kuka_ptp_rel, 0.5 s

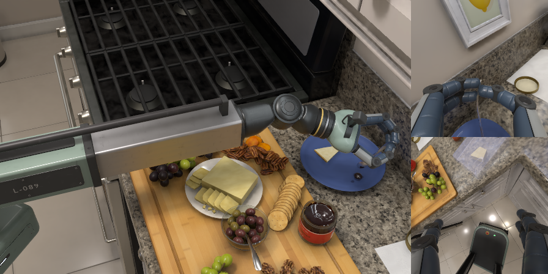R joints -12 117 28 16 -96 92, 510 -7 1100, 28 34 -90, 28 -92 -26, 126, tips 0 -75 146, 12 74 147, -12 74 147. L joints 43 91 260 58 -30 2, 776 699 1066, 93 28 -25, 15 -89 -43, 0, tips 0 6 128, 12 -6 130, -12 -9 129. Torso joints 608. Camera 717 -99 1788, -30 64 -71, 90 43 1

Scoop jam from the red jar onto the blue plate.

L: PTP_REL {A1 0.82, A2 -0.53, A3 3.6, A4 -4.27, A5 6.95, A6 22.40}
